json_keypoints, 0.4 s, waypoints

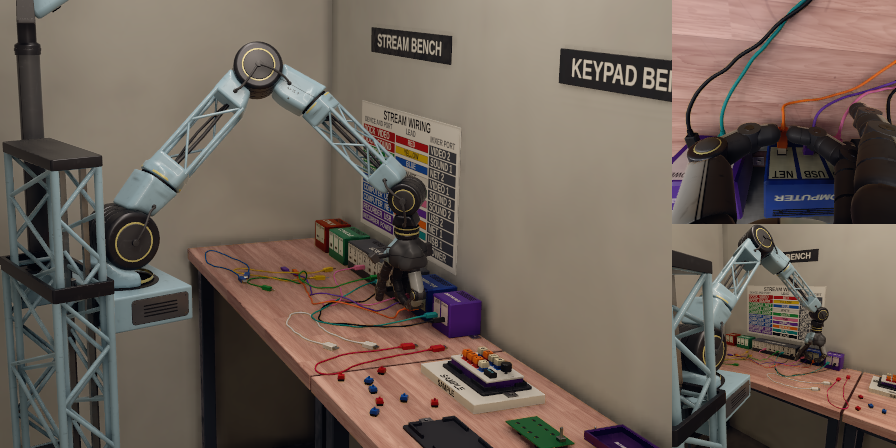R 684 -264 45, 6 5 -100, 23 97 6, 7, tips 0 -17 159, 30 94 177, 0 13 161, -30 96 176. Base. Camera -899 -2158 818, 57 79 -23, 81 -58 1
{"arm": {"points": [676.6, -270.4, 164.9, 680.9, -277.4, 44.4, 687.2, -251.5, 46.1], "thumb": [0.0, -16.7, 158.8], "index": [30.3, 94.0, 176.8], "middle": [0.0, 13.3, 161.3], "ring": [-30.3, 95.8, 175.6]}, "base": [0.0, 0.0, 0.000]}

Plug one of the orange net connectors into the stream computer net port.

{"arm": {"points": [683.6, -272.4, 164.9, 689.4, -277.2, 44.7, 694.0, -257.8, 45.8], "thumb": [0.0, 2.2, 145.9], "index": [30.3, 93.2, 176.6], "middle": [0.0, -15.8, 140.4], "ring": [-30.3, 93.6, 176.3]}, "base": [0.1, 0.0, 0.000]}
